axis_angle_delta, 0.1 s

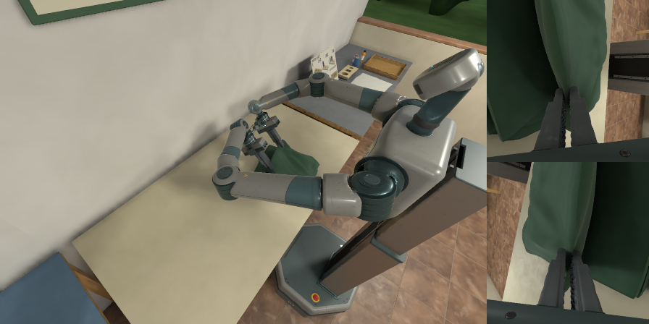R 515 -122 111, -69 -13 -71, 69 18 -70, 8. L 469 52 111, -67 -18 -72, -69 -18 70, 7. Base. Camera 159 719 955, 39 -54 -75, -77 -63 5

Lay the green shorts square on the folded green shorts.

right position: 1.5 0.4 -1.6; rotation: -0.55 0.83 0.00 1.6; gripper: 0.6
left position: 1.5 0.3 -1.5; rotation: -0.32 0.95 0.00 1.9; gripper: 0.6
base: 0.0 0.0 0.0
